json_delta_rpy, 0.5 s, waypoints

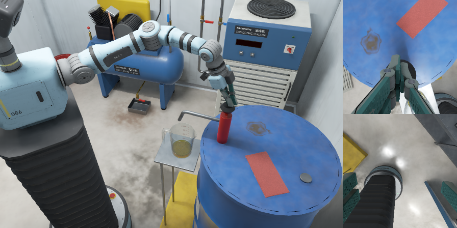R 553 -213 1126, 0 0 -100, 0 -100 0, 120. L 357 687 1237, 30 30 -91, 50 -86 -12, 0. Camera 952 134 1943, -64 32 -70, 46 89 -1

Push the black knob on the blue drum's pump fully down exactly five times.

{"right": {"position": {"x": 0.4, "y": 0.9, "z": 0.2}}, "left": {"position": {"x": -0.1, "y": 0.9, "z": 48.5}, "rotation": {"roll": -0.3, "pitch": 0.0, "yaw": 0.1}}}
